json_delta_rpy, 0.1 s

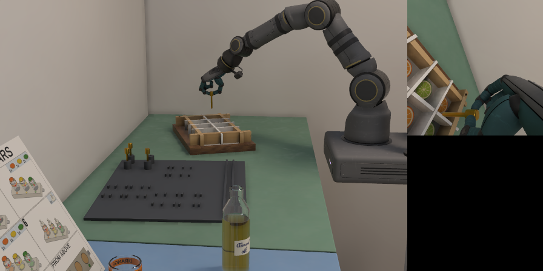R 560 -272 993, 2 -41 -91, 100 6 0, 4, tips 15 27 91, 15 48 92, 5 38 53. Base. Camera 368 1724 1370, 11 -96 -25, -99 -11 -1

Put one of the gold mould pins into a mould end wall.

{"arm": {"position": {"x": -8.0, "y": -20.0, "z": -3.3}, "rotation": {"roll": -0.1, "pitch": 0.0, "yaw": -1.2}, "grip": 0.00}}
